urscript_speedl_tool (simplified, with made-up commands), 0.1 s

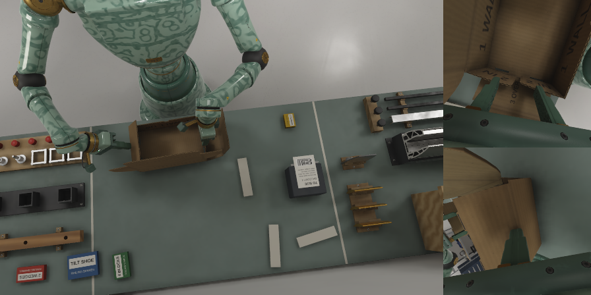R -345 1065 278, 66 75 11, -73 67 -13, 0. L -72 1076 324, -14 98 -11, -20 8 98, 60. Base. Camera 1160, 0 97 25, 100 0 0

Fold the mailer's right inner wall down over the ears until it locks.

right: speedl(in_tool([-0.003, -0.046, 0.018, 0.11, 0.03, -0.02]), a=5)
right: rq_move(254)
left: speedl(in_tool([0.000, 0.000, 0.000, 0.00, 0.00, 0.00]), a=5)
left: rq_move(115)
set_base([0.000, 0.000, 0.00])
